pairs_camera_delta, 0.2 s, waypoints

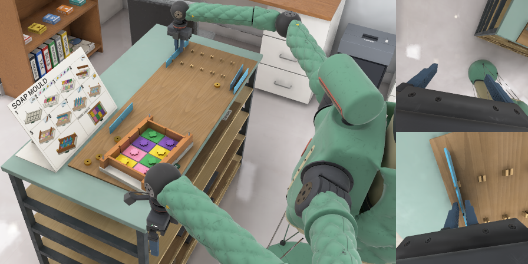R -93 -412 2264, -5 73 68, 90 33 -28, 16. L -91 267 1210, -5 73 68, 32 -64 70, 110. Base. Camera 1289, 5 -73 -68

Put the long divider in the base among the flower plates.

R: position x=+0 y=+0 z=+0 grip=-16 | L: position x=+0 y=+0 z=+0 | base forward=+0 left=+0 turn_left=+0.0
